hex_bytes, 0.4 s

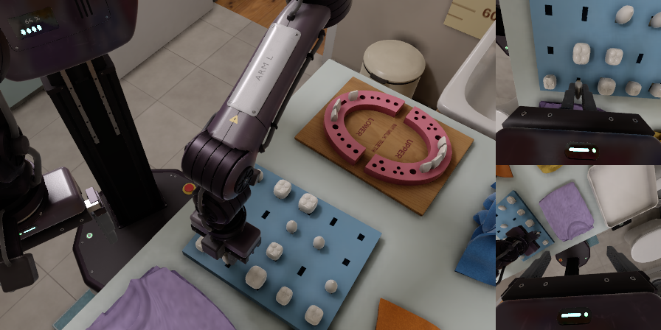R -225 499 218, 1 100 0, -87 1 -49, 110. L -43 771 338, 0 100 0, 82 0 -57, 13. Base. Camera 831, -1 82 57, 100 1 0

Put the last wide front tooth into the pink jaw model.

7FD8047FF80080080000096A7F15FA7F880F84AFFF800800800
